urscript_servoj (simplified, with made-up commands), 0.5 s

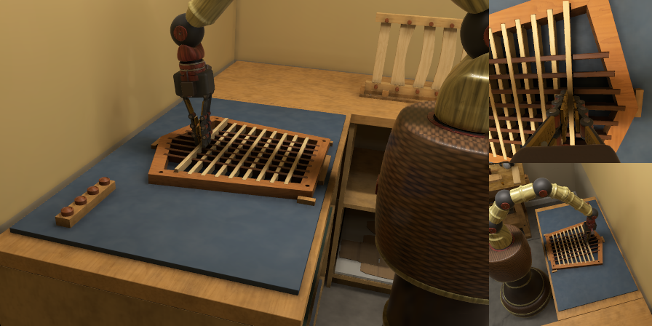R joints 0 38 30 70 -1 49 -93, 664 -1 59, -14 -1 -99, 99 6 -14, 9. Torso joints 249. Base. Camera 181 1062 537, 29 -86 -42, -94 -34 4
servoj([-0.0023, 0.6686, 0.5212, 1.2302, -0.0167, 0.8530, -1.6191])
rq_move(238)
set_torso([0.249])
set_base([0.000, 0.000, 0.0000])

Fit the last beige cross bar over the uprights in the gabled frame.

servoj([-0.0063, 0.6758, 0.5209, 1.2242, -0.0156, 0.8461, -1.6193])
rq_move(255)
set_base([0.000, 0.000, -0.0004])
